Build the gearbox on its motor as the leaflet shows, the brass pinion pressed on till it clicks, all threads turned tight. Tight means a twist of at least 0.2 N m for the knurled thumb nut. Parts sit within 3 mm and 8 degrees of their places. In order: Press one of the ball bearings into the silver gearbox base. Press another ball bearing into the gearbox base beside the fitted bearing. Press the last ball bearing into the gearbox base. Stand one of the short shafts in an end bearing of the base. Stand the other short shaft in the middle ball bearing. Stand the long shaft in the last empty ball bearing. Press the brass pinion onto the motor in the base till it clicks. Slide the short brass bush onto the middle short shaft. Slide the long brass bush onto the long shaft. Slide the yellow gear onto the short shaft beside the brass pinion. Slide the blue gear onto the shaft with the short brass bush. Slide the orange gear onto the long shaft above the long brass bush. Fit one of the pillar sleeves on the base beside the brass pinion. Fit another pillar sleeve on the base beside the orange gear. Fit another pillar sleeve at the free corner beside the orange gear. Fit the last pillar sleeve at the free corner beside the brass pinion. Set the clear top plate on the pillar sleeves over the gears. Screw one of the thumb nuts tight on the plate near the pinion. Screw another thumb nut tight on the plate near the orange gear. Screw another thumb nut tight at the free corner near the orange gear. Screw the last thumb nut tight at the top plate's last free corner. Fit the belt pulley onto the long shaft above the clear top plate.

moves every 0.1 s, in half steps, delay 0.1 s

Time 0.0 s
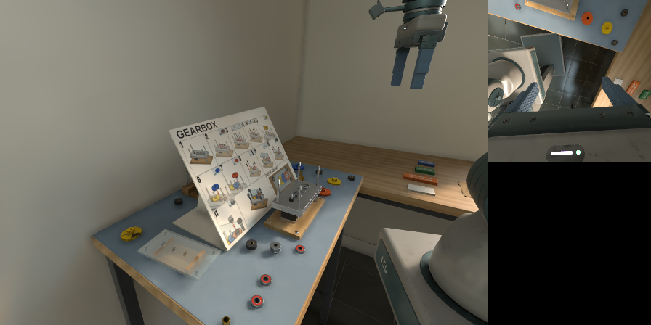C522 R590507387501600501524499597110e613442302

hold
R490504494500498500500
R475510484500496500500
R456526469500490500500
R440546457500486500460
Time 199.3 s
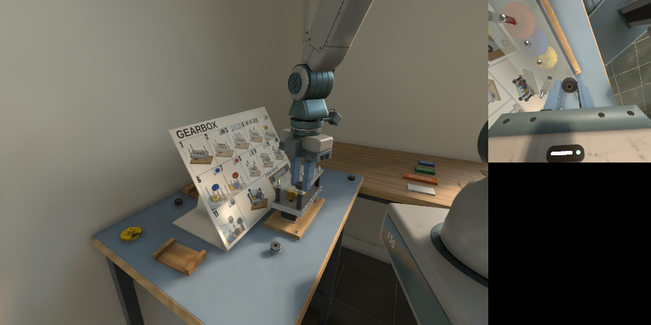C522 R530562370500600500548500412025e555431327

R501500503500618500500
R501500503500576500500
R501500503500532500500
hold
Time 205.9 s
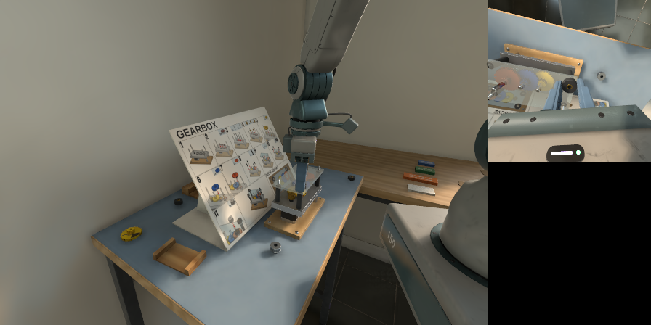C522 R531562370500600500472500404025e550432322

R500500500500496500500
R500500500500460500500
R499500502500412500500
R501500503500382500500
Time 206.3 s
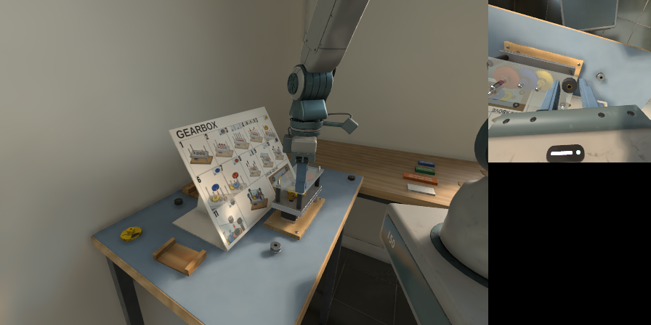C522 R530562370500600500481500402033e550432323

R501500503500374500500
R500500500500374500500
R500500500500374500500
R500500500500372500500
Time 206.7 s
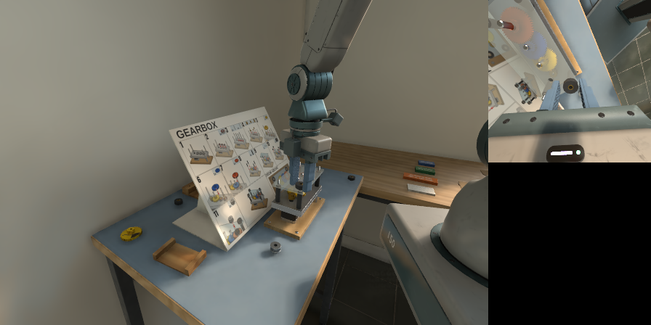C522 R530562370500600500562500421033e555431327

R500500500500372500500
R500500500500372500500
R501500498499374502500
R501500498499374502500
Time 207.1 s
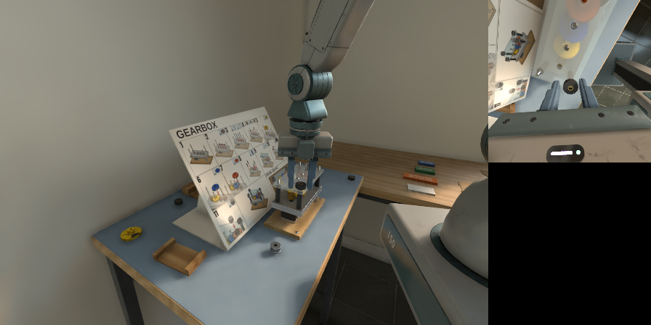C522 R530562370500600501600500499033e559430331

R500500500500372500500
R500500500500372500500
R500500500500372500500
R500500500500374500500
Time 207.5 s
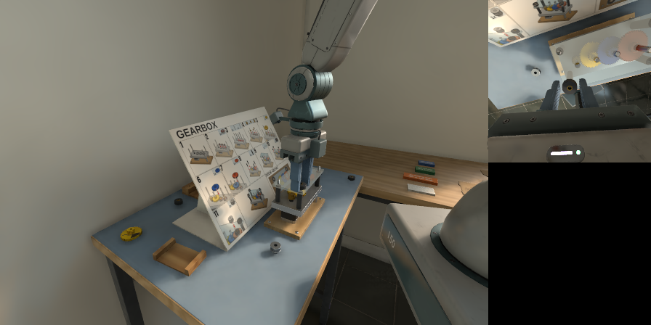C522 R530563370500600500563500578033e562430334

R500500500500374500500
R500500500500374500500
R500500500500372500500
R500500500500372500500
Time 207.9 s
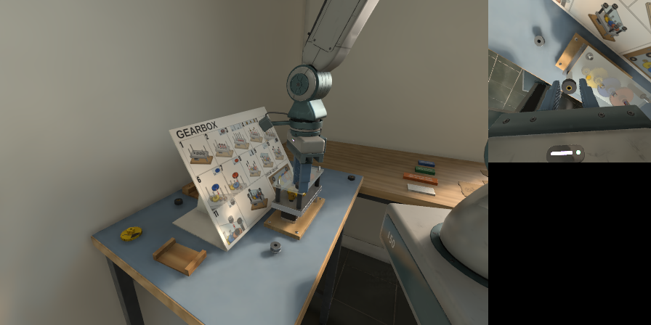C522 R530563370500600500479500598033e566430337

R500500500499372502500
R500500500499374502500
R500500500500378500467
R500500500500414500500
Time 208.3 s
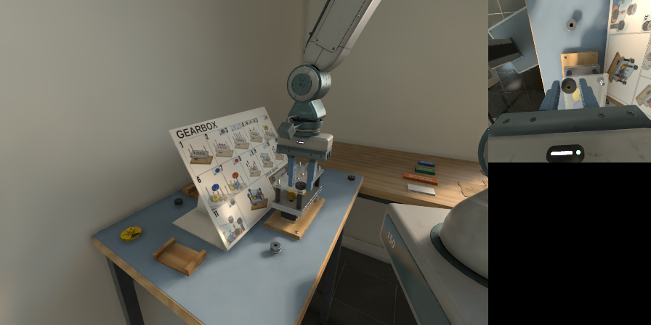C522 R530563370500600500410500544033e569430341

R500500500500462500500
hold
R499500502500504500500
R499500502500540500500
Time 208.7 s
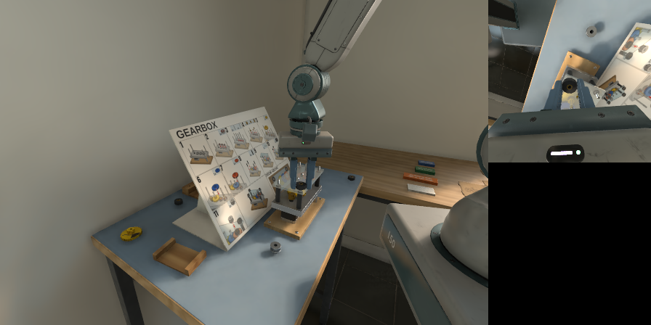C522 R531563370500600500400501507025e571431342

R499500502500588500500
R499500502500618500500
R499500502500628500500
R497500501501630498500
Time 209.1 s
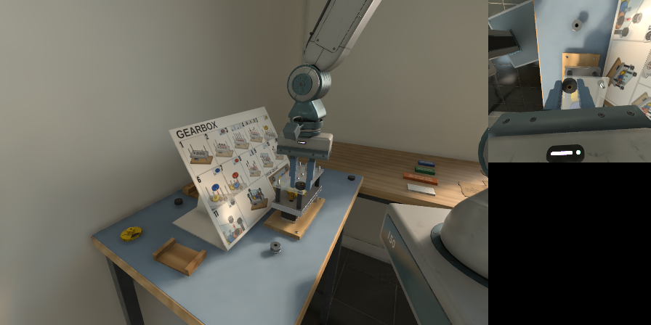C522 R531563370500600499416500553025e569430340

R497500501501630498500
R497500501501630498500
R497500501500630500500
R498500503500630500500
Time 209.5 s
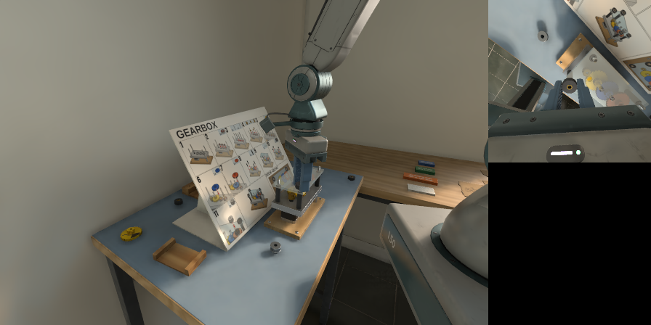C522 R531563370500600500489500599025e565430337

R498500503500630500500
R498500503501630498500
R498500503501630498500
R498500503501630498500
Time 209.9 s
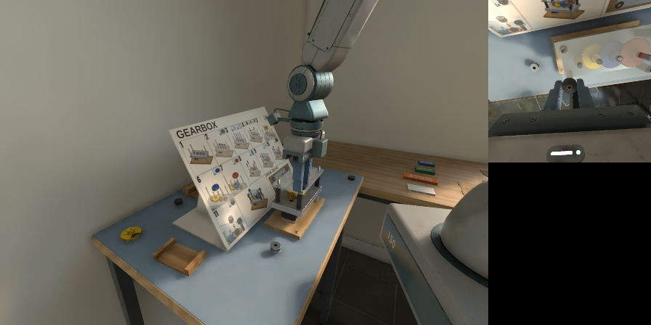C522 R531563370500600499571500571025e562430334

R498500503503630499500
R498500503501630498500
R498500503501630498500
R498500503501630498500
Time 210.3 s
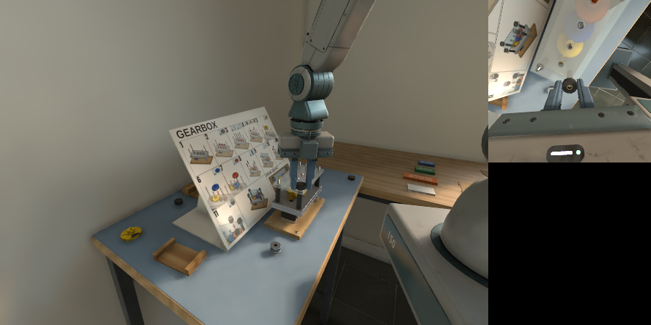C522 R531563370500600500599500489025e558430330

R498500503501630498500
R498500503501630498500
R498500503501630498500
R499500502500630500500e478506483
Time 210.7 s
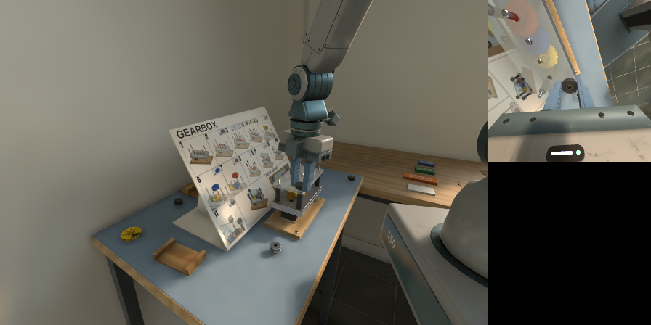C522 R531563370500600500553500415025e553431326

R499500502500626500500
R499500502500588500500
R499500502500540500500
hold
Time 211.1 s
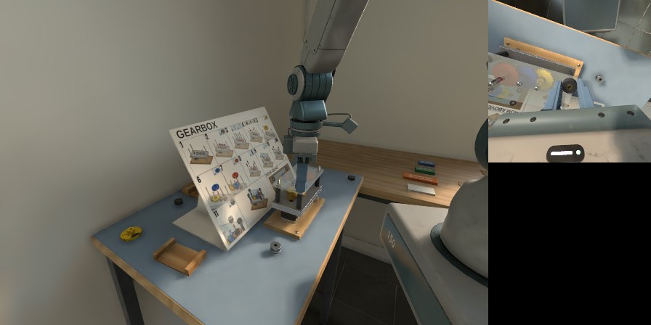C522 R531563370500600500476500403025e549432323

hold
R499500502500500500510
R499500502500500500508
R500500500500498500500
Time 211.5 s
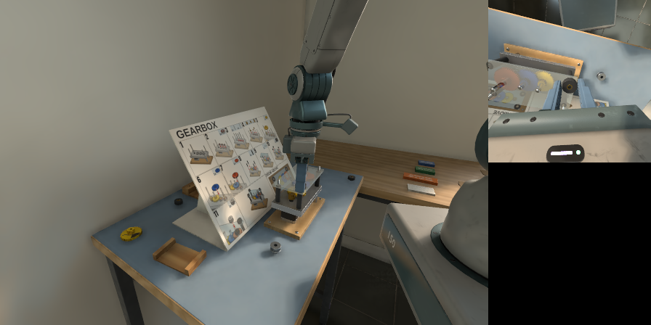C522 R530563370500600500472500404035e549432322

R500500500500474500500
R500500500500444500500
R502500501500410500500
R502500501500388500500
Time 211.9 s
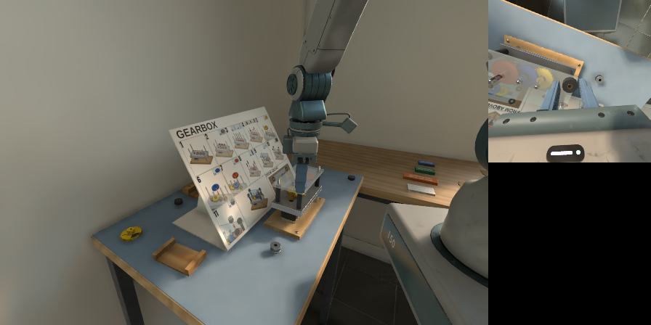C522 R530563370500600500490500401033e550432323

R500500500500376500500
R500500500500374500500
R500500500500372500500
R500500500499372502500
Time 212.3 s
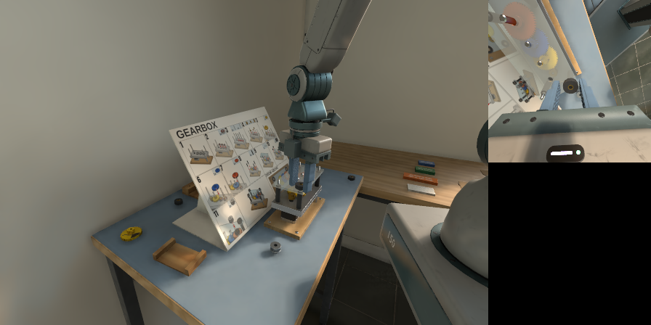C522 R530563370500600500566500425033e554431327

R500500500499372502500
R500500500500374500500
R501500498500374500500
R500500500500374500500
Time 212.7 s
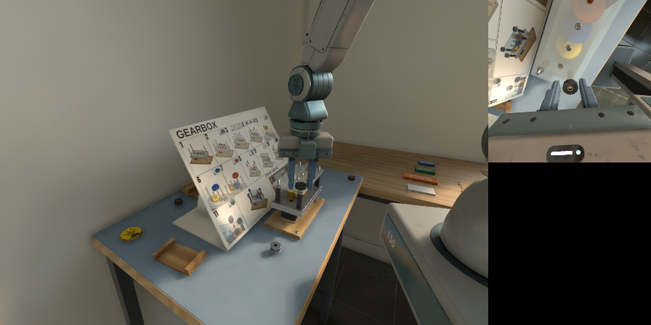C522 R530563370500600500600500505033e559430331

R500500500500372500500
R500498500500372500500
R500498500500372500500
R500500500500374500500
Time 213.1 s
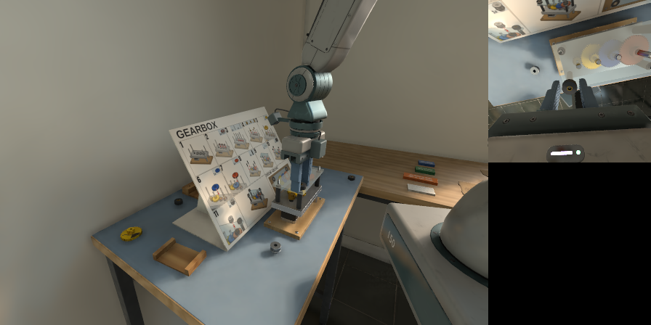C522 R530563370500600500558500581033e562430334

R500500500500374500500
R500500500500372500500
R500500500499372502500
R502500501499372502500
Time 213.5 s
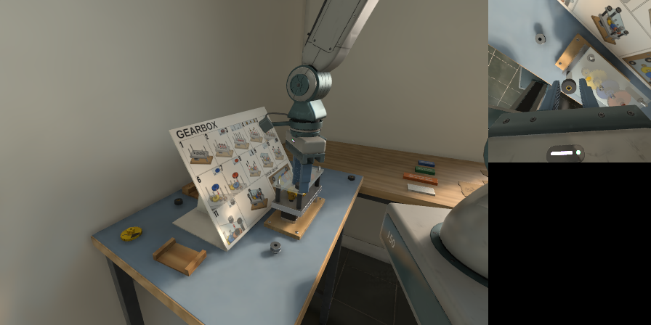C522 R530563370500600500473500596033e566430338

R502500501500372500500
R501500498500372500500
R499500497500374500500
R500500500500376500500
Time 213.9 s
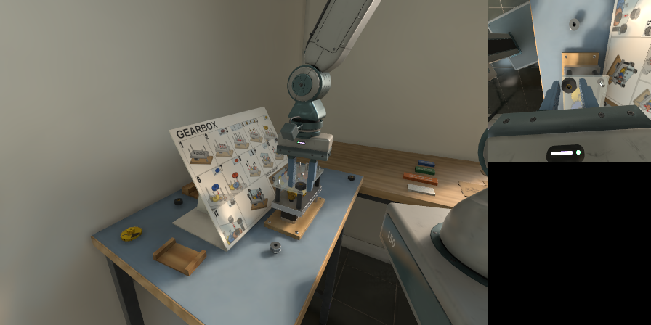C522 R530563370500600500408500538033e569430341

R500500500500388500500
R500500500499408502500
R500500500499442502500
R500500500500476500500
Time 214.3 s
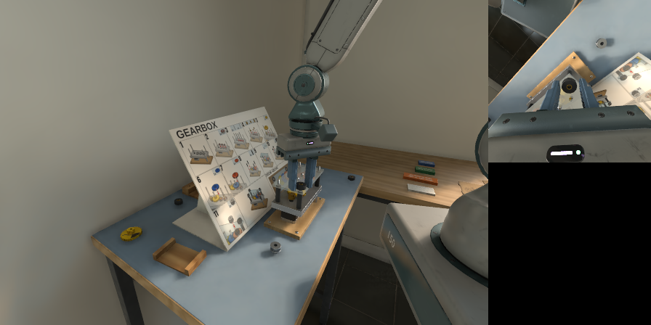C522 R530563370500600500408500462033e573431345

R500500500
hold
R502500501500500500467
hold
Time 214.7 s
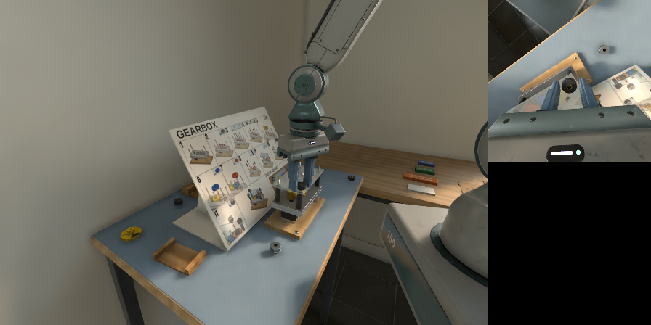C522 R530563370500600500412500452033e573431345

R500500500
hold
R500500500500504500500
R500500500500528500500
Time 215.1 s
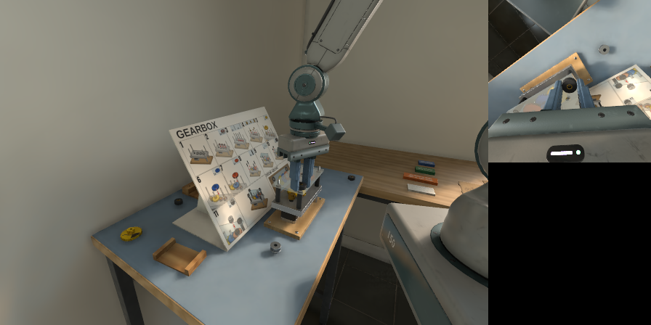C522 R530563370500600500412500452025e574431345

R500500500500558500500
R500500500500590500500
R500500500500612500500
R500500500500624500500
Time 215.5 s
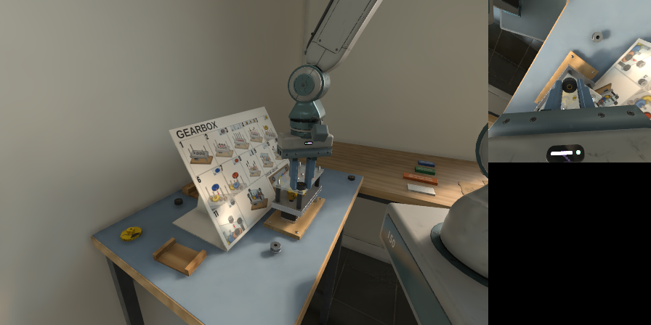C522 R531563370500600500400500497025e572431344

R498500499500628500500
R498500499500628500500
R497500501500628500500
R497500501501626498500
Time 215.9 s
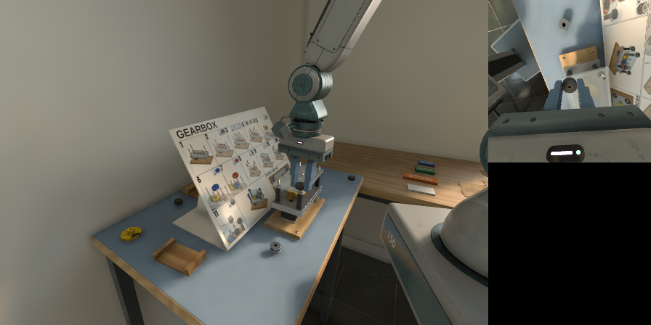C522 R531563370500600500435500576025e568430340

R497500501499626497500
R497500501500628500500
R496500502500628500500
R496500502500628500500
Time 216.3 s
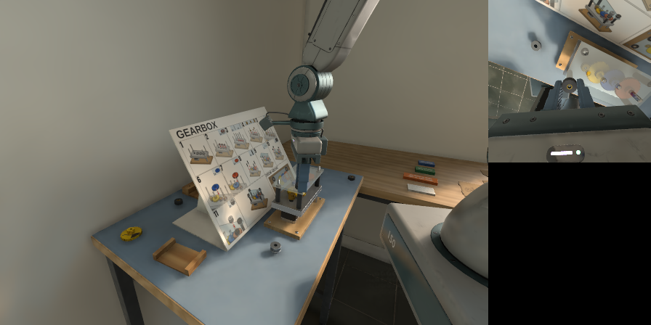C522 R531563370500600500519500598025e564430336

R496500502500628500500
R496500502500628500500
R498500503500626500500
R497502505501626498500
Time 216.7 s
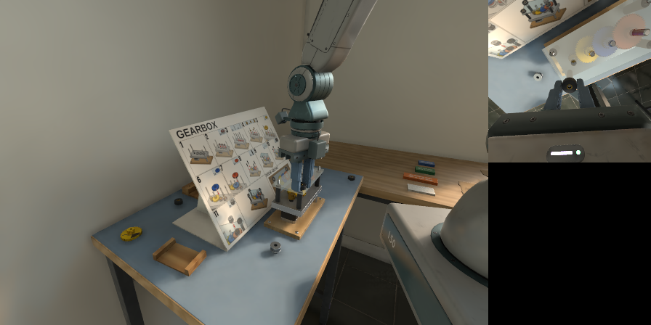C522 R531563369500600500588500547025e561430333

R497502505501626498500
R498500503501614498500
R500500504501596498500
R500500504501578498500
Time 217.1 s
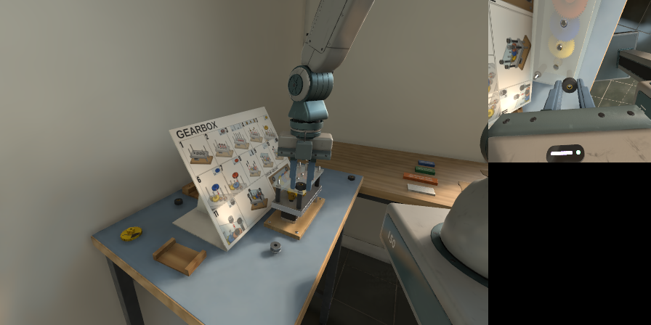C522 R531563369500600500594500466025e557430330

R500500504501568498500
R500500504501562498500
R500500504501560498500e493502496
R500500504500558500500
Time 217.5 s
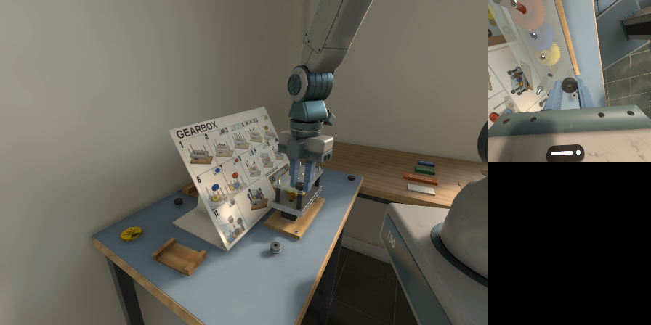C522 R530563369500600500568500426025e554431327

R500500504500558500500
R501500503500558500500
R501500503500560500500
R501500503501560498500
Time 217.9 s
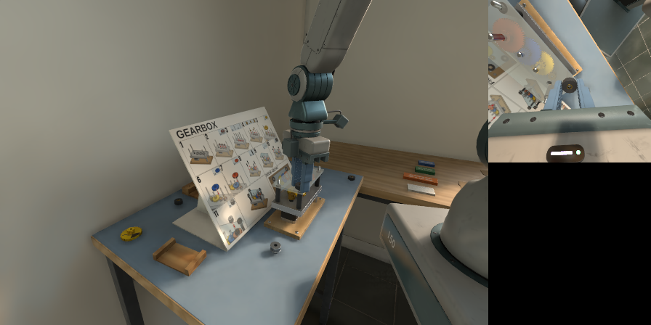C522 R530563370500600500533500406025e553431326

R501500503501560498500
R501500503500548500500
R500500500500480500500
R500500500500462500500
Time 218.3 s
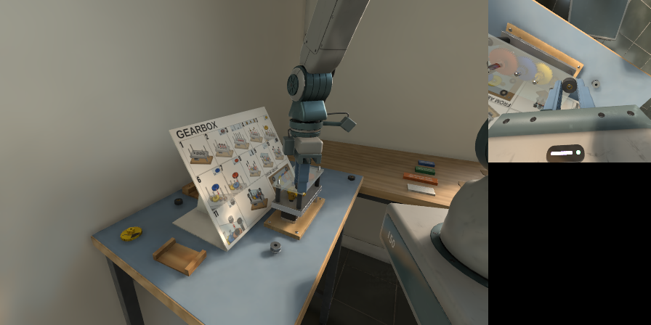C522 R530563370500600500500500400025e551432324

hold
hold
hold
R500500500500498500511
hold
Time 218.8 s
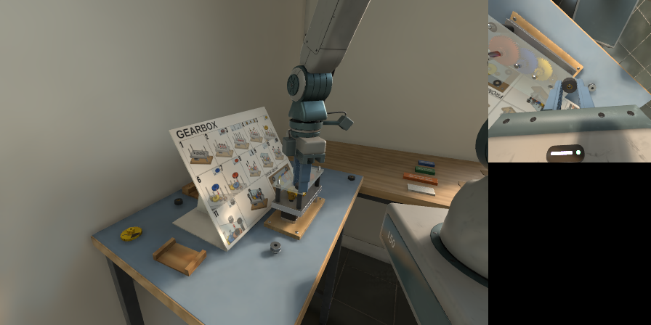C522 R530563370500600500516500401024e552431325

R500500500500500500500
hold
R500488500500498500500
R502468501500496500500
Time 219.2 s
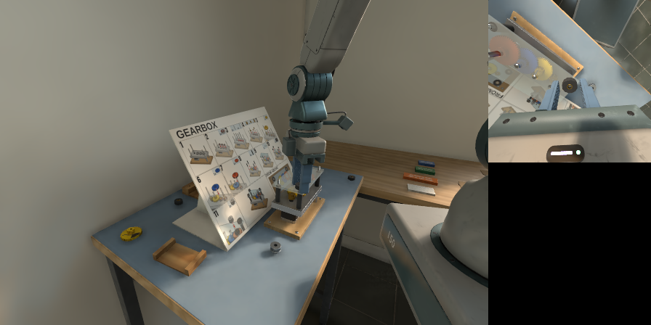C522 R530563370500600500517500401035e552431325

R506446513500484500509
R516430534500466500500
R528440561500452500500
R540468585500446500500
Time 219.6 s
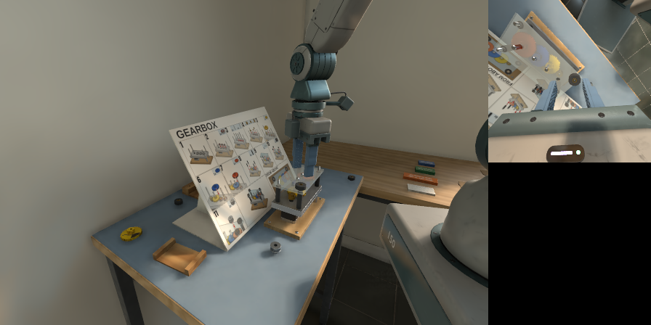C522 R532551374500600500533500406044e560428322

R546502598500444500500
R546522603500442500500
R547534601500442500500
R547538601500444500500
